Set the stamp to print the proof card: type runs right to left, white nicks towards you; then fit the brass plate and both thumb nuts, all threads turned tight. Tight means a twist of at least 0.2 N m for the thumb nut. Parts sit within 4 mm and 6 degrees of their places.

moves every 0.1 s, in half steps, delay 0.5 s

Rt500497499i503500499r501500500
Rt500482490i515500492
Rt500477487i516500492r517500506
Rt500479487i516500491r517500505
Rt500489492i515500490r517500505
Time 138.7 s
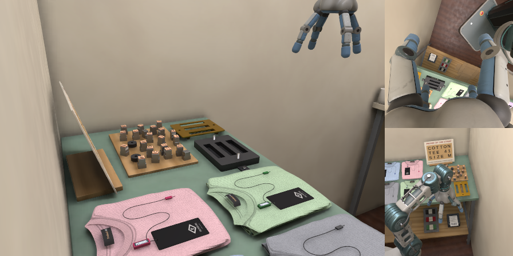C523 R600520460500600500508500400160t500407658i593500658m500593658r407500658e662472427

Ri513500491r517500504
Ri511500491r517500503
Ri510500492r518500502
Ri505500495r518500501
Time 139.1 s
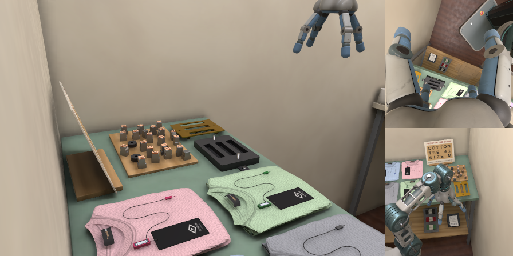C523 R600520460500600500508500400160t500388648i606500652m500593658r414500660e662472427

Ri505500495r518500500
Ri504500496r518500499
Ri502500498r517500498
Rr517500497
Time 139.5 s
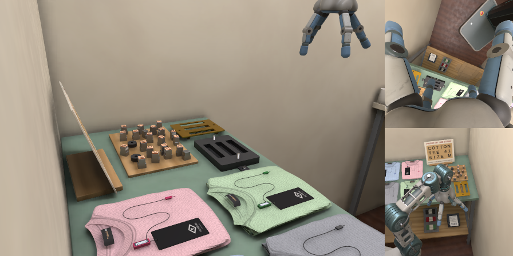C523 R600520460500600500508500400160t500381642i621500641m500593658r434500665e662472427

Rr517500497
Rr517500496e505500509
Rr516500495e512500523
Rr516500494e515500533
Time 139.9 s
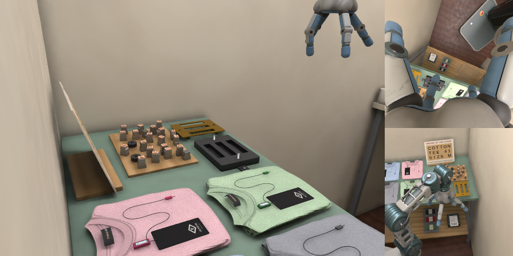C523 R600520460500600500508500400160t500381642i626500636m500593658r455500665e662472427

Rr516500494e516500535
Rr515500493e515500533
Rr515500492e512500532
Rr514500491e511500528
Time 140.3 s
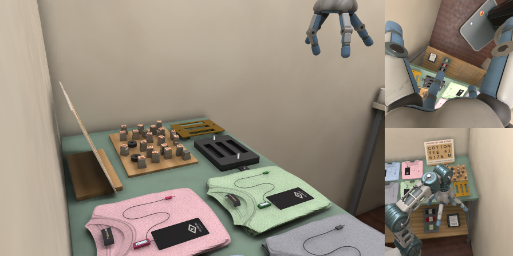C523 R600520460500600500508500400160t500381642i626500636m500593658r474500662e662472428

Rr514500491e509502527
Rr513500490e507504523
Rr513500489e505506522
Rr512500489
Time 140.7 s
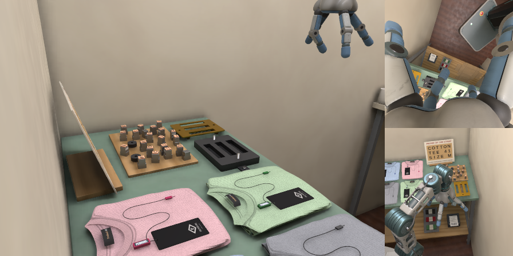C523 R600520460500600500508500400160t500381642i626500636m500593658r492500654e665472435

Rr511500489e502510514
Rr508500490
Rr505500492e500514513
Rr503500494e497518511
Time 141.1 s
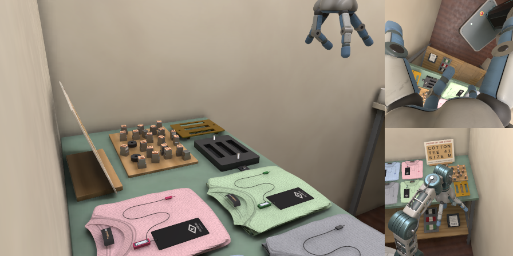C523 R600520460500600500508500400160t500381642i626500636m500593658r508500644e667472440

Rr503500494
Rr502500494e495520504
Rr502500494
R502500499r501500495
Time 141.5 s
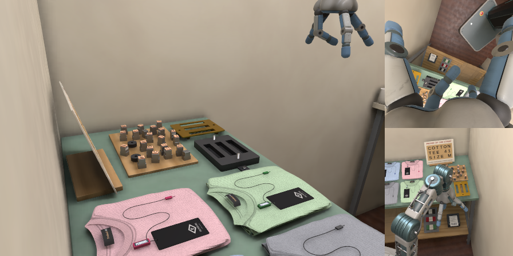C523 R600520460500600500508500400160t500381642i626500636m500593658r520500632e667474443

Rr501500495
R500502494r501500495
R505504484500504500500r501500494
R512510467500508500500r501500494e507532483
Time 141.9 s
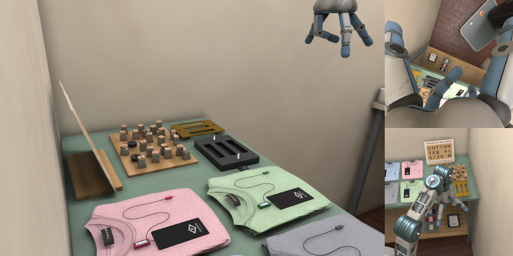C523 R600520460500600500508500400160t500381642i626500636m500593658r522500625e667477445

R519518443500514500500r501500494
R529526421500520500500r500500494
R528528407500522500500r500500495
R532530399498524501500r500500495
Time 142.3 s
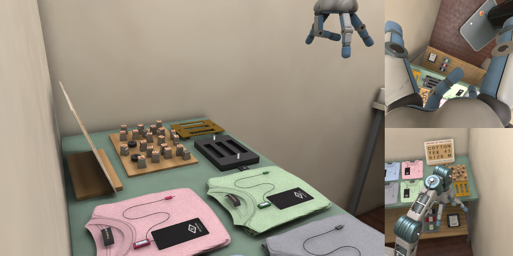C523 R600520459500600500508500400160t500381642i626500636m500593658r524500619e667478445

R535530394498526501500r500500494
R535530394499526498500r500500494
R533532395499526498500r500500494
R535532394500526500500r499500494
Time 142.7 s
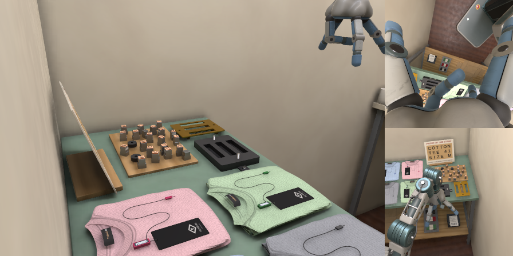C523 R604524446500600501496501400160t500381642i626500636m500593658r525500612e672481440

R537530393500526500500r499500495
R532526399500524500500r499500495
R528524411500522500500
R523522429497518499500
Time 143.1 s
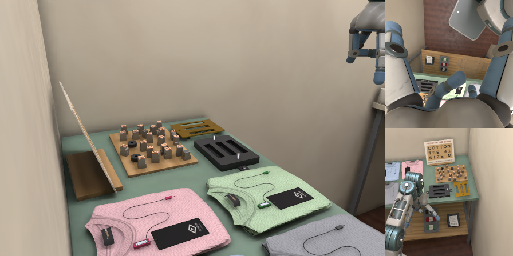C523 R611531424500600500477500403160t500381642i626500636m500593658r524500605e682477432

R516514453497512499500
R508506474
R501502489498502501500
R499502498
